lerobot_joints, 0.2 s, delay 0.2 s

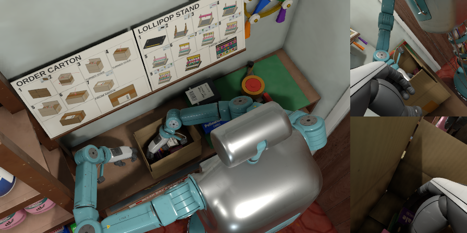R joints 58 -13 -87 51 86 -49 -29, 349 201 46, -23 2 -97, 7 100 0, 30, tips 15 24 124, 21 69 125, 4 70 125. L joints 19 81 -23 109 118 -72 -73, 335 337 212, 0 -7 -100, -3 100 -7, 24, tips 15 -27 124, 21 -66 125, 4 -66 125. Torso joints 420. Base. Camera -220 329 1648, 40 -16 -90, -46 -89 -5
{"right_j1.pos": 58.1, "right_j2.pos": -13.0, "right_j3.pos": -86.9, "right_j4.pos": 51.3, "right_j5.pos": 86.1, "right_j6.pos": -48.5, "right_j7.pos": -28.9, "right_grip.pos": 32, "right_thumb_x.pos": 15.3, "right_thumb_y.pos": 24.5, "right_thumb_z.pos": 124.3, "right_index_x.pos": 20.9, "right_index_y.pos": 69.4, "right_index_z.pos": 125.2, "right_middle_x.pos": 4.3, "right_middle_y.pos": 70.4, "right_middle_z.pos": 124.9, "left_j1.pos": 18.7, "left_j2.pos": 80.8, "left_j3.pos": -22.6, "left_j4.pos": 109.4, "left_j5.pos": 118.3, "left_j6.pos": -71.9, "left_j7.pos": -73.2, "left_grip.pos": 25, "left_thumb_x.pos": 14.9, "left_thumb_y.pos": -27.2, "left_thumb_z.pos": 124.4, "left_index_x.pos": 20.8, "left_index_y.pos": -66.0, "left_index_z.pos": 125.0, "left_middle_x.pos": 4.2, "left_middle_y.pos": -66.4, "left_middle_z.pos": 125.1, "t1.pos": 420.4, "forward.pos": 0.0, "left.pos": 0.0, "turn_left.pos": 0.0}

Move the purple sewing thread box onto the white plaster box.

{"right_j1.pos": 64.1, "right_j2.pos": -10.1, "right_j3.pos": -88.2, "right_j4.pos": 59.4, "right_j5.pos": 86.9, "right_j6.pos": -51.1, "right_j7.pos": -21.1, "right_grip.pos": 14, "right_thumb_x.pos": 16.3, "right_thumb_y.pos": 36.5, "right_thumb_z.pos": 121.3, "right_index_x.pos": 20.9, "right_index_y.pos": 63.4, "right_index_z.pos": 123.2, "right_middle_x.pos": 4.3, "right_middle_y.pos": 65.4, "right_middle_z.pos": 123.9, "left_j1.pos": 18.7, "left_j2.pos": 80.8, "left_j3.pos": -22.6, "left_j4.pos": 109.4, "left_j5.pos": 118.3, "left_j6.pos": -71.8, "left_j7.pos": -73.2, "left_grip.pos": 25, "left_thumb_x.pos": 14.8, "left_thumb_y.pos": -27.5, "left_thumb_z.pos": 124.5, "left_index_x.pos": 20.8, "left_index_y.pos": -66.2, "left_index_z.pos": 125.1, "left_middle_x.pos": 4.2, "left_middle_y.pos": -66.6, "left_middle_z.pos": 125.2, "t1.pos": 420.9, "forward.pos": 0.0, "left.pos": 0.0, "turn_left.pos": 0.0}
